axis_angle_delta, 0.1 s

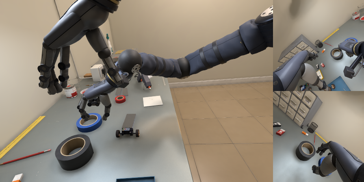R 656 -109 131, 20 4 -98, 97 15 20, 44, tips 15 18 124, 24 77 125, 6 77 125, -10 40 66, -21 39 59. L 573 34 315, 0 0 -100, -100 0 0, 96, tips 15 12 123, 21 -106 124, 4 -106 125, -13 -107 122, -28 -104 102. Camera 444 285 410, 14 -89 -43, -99 -9 -12

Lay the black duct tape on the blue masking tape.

right position: 2.2 2.8 -2.2; rotation: 0.13 -0.86 0.49 2.0; gripper: 3.9; thumb: 0.1 0.8 -0.1; index: 0.0 -0.6 0.0; middle: 0.0 -0.6 -0.1; ring: 0.0 0.1 -0.1; little: 0.0 0.0 0.0
left position: 0.0 0.0 0.0
